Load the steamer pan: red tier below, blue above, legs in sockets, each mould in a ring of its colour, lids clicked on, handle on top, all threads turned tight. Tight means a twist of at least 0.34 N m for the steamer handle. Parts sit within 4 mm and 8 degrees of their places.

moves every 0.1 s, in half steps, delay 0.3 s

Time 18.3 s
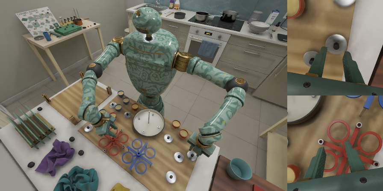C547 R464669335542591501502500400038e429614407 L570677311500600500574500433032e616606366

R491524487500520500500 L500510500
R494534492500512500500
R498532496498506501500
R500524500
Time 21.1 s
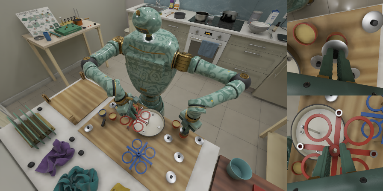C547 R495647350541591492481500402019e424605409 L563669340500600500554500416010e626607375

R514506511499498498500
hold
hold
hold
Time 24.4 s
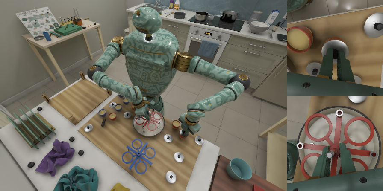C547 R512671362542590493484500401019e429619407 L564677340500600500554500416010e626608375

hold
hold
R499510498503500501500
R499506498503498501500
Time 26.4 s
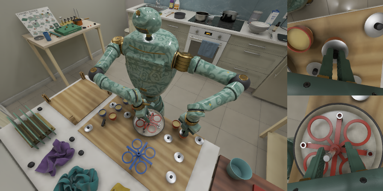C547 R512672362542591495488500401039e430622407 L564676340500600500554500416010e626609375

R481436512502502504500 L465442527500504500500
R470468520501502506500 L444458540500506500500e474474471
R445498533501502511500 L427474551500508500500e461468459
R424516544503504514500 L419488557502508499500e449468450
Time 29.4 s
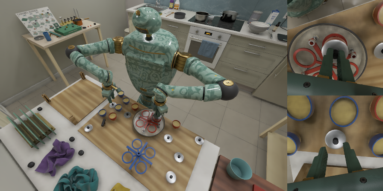C547 R446674400500600500475500403032e389604442 L525672367500600500542500409010e595599353

hold
L500498500
L500484500
L504470498
L513464495
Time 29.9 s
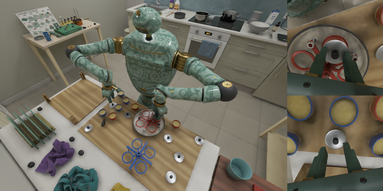C547 R446674400500600500475500403032e389604442 L525674367500600500542500409032e594601352

L526464489500498500500
L548476475500496500500
L567490463500496500500
L581502456500496500500
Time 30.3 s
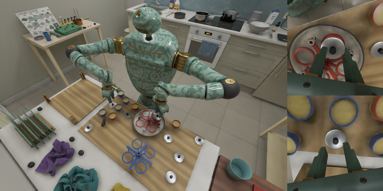C547 R446674400500600500475500403032e389604442 L527667366500600500543500410032e596598354

L586510453500494500500
L586514453499494498500
L586514453499496498500
L588514452499496498500
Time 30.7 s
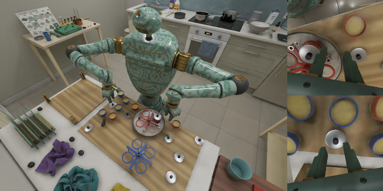C547 R446674400500600500475500403032e389604442 L542666357499600501546501411032e612601363

L586514453497494499500
L585514451497494499500
L585514451499494498500
L582516453499494498500
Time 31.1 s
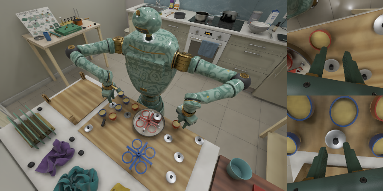C547 R446674400500600500475500403032e389604442 L561669347499600500549501413032e626607376

L577518458
L556516469499498498500
L533514481499498498500
L514508493
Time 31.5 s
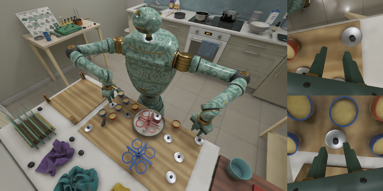C547 R446674400500600500475500403032e389604442 L580672337500600500553500415032e633611386

L504502498
hold
hold
L502510499
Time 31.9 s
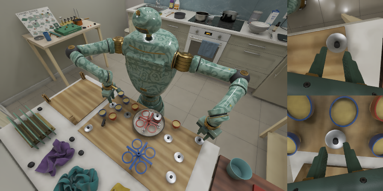C547 R446674400500600500475500403032e389604442 L587675333500600500554500416032e634611388

L504522498
L504538498
L506548499
L504538498
L500524500498500501500
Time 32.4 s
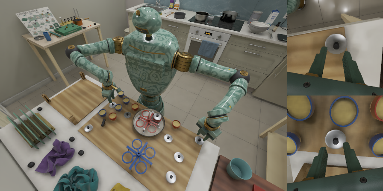C547 R446674400500600500475500403032e389604442 L587677333500600500554500416032e634611387

L501510502
L501502502
hold
L500500500500500500468
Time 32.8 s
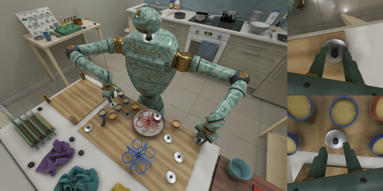C547 R446674400500600500475500403032e389604442 L587686332500600500554500416032e633612386

hold
hold
hold
L499496503
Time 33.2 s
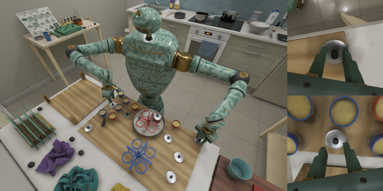C547 R446674400500600500475500403032e389604442 L588686332500600500554500416026e633612386

L497486504500498500500
L490474507
L473464521500494500500
L453456536500488500500
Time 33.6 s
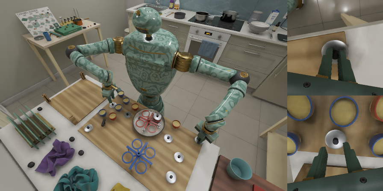C547 R446674400500600500475500403032e389604442 L587686333500600500554500416012e633612386

L438458546503486501500
L431464549503486501500
L428468553502484499500
L426472554503482501500
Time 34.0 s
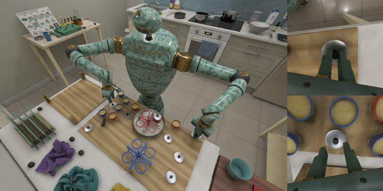C547 R446674400500600500475500403032e389604442 L580677338500600499559499420012e634611387

L430476552501484502500
Re498500501 L439480547501486502500e472482463
L453490536501490502500
L471498522500494500500
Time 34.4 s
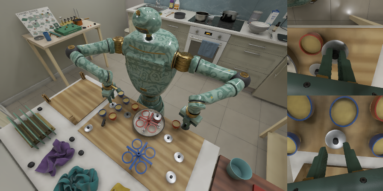C547 R446674400500600500475500403032e389604442 L564671349500600500569500428012e630610381

L488502511502496499500
hold
hold
R501510502 L501510502
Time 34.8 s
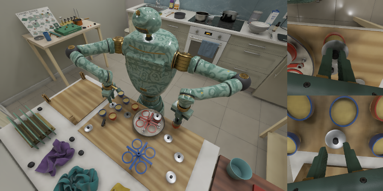C547 R446674400500600500475500403032e389604442 L555669356500600499574499432012e625607375

R498524501 L501520502
R496540500 L501528502
R496548502 L502530504
R498540501 L501526502
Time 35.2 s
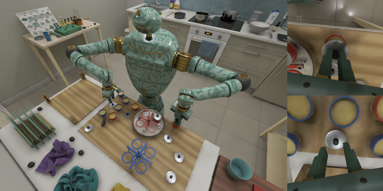C547 R446676400500600500475500403032e389605442 L555671356500600500574500433012e625607374

R500526500 L501522502
L501518502
R501502502 L501518502
L500520500
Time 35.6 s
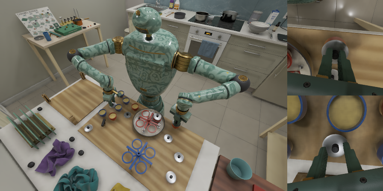C547 R446685400500600500475500403032e389610442 L555677356500600500574500433012e624608373

R499500498501500502469
hold
L503520501
hold
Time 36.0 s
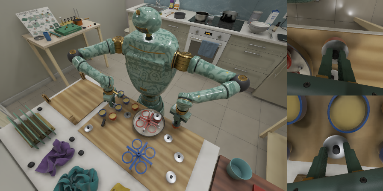C547 R446686401500600500475500403032e389611441 L555677356500600499574499433012e624608373

R501492497 L500506500
R501476497 L498482501
R501454497 L486456498500498500500
R502432499 L466438495500492500500
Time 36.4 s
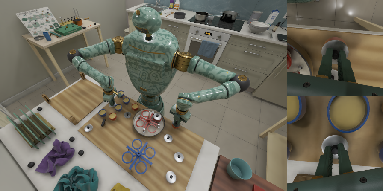C547 R446686401499600500475500403012e389611441 L555677356500600499574499433012e624608373

R502436490499502498500 L443438489500488500500
R503458476502504499500 L424446483500486500500e432452443
R507476453502506499500 L411460481500484500500e420450440
R512482428500508500500 L404476480500480500500e408456444
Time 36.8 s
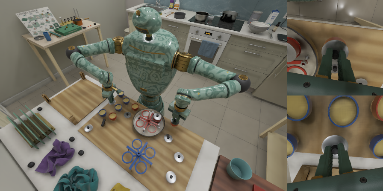C547 R446674400499600500474499403012e389605442 L549667355500600500577500436012e622606371

R516486413498512501500 L406492479499480503500
R518486405498512501500 L410500479499482503500
R515494420497510499500 L432508486499488503500
R509504448497508499500 L461516493499494503500
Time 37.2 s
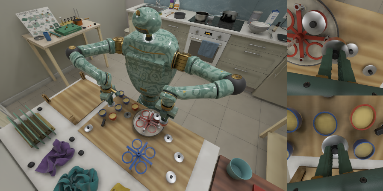C547 R448669387500600501469501405012e393602436 L529660351501600500585499447012e604596358

R506506472 L483516498498496501500
hold
L500500500
hold
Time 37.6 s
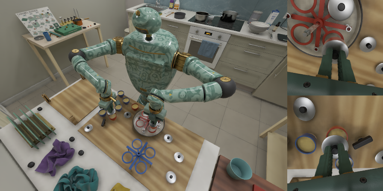C547 R451669372500600501462501407012e401602425 L516663348500600500589500454012e589594352

hold
R500500500
R502508499 L499504503
R502524499 L498516505
R502534499 L497528504
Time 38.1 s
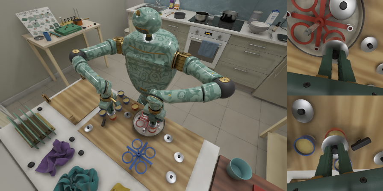C547 R451669371500600500462500407012e402602424 L516664348500600499589500454012e588594351

R502536499 L498538501
R502530499 L499538503
R500524500 L501528502
R500518500 L501514502500500500520
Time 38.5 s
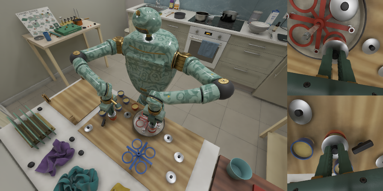C547 R451674371500600500463500407012e403605424 L516667349500600500589500454012e587596351

R500518500
hold
hold
hold
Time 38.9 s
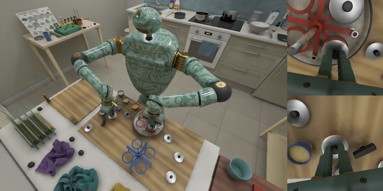C547 R452677371500600500462500407012e403607423 L516674349500600499589500454012e586599350

L499500498
R503506501 L500492496
R508484503 L502478495
R530462502 L506468481
